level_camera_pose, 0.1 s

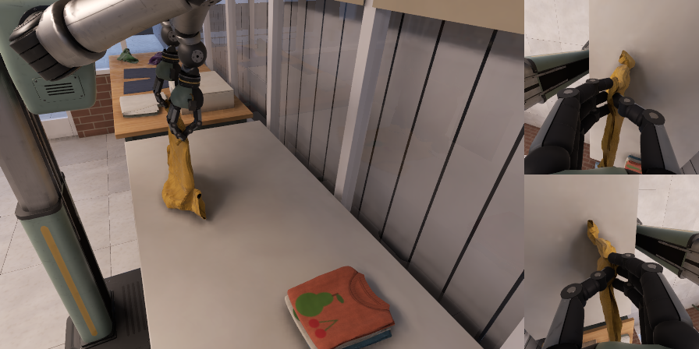R -232 437 885, -21 97 -9, -89 -22 -39, 2, tips 0 -5 143, 23 4 144, 0 14 148, -23 6 145. L -343 437 1135, -21 97 -10, 89 23 40, 1, tips 0 7 142, 23 -7 144, 0 -12 146, -23 -6 144. Base. Camera 754, 0 55 83, 100 -1 0
R442609471479597491411478461002t500500500i500500500m500500500r500500500 L414609534479597490589523540001t500500500i500500500m500500500r500500500 B500500500

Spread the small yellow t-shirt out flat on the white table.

R447614473483598493410482461000t500507497i500500499m500489496r500498499 L419614536483598492589519541000t500495498i500501500m500507498r500501499
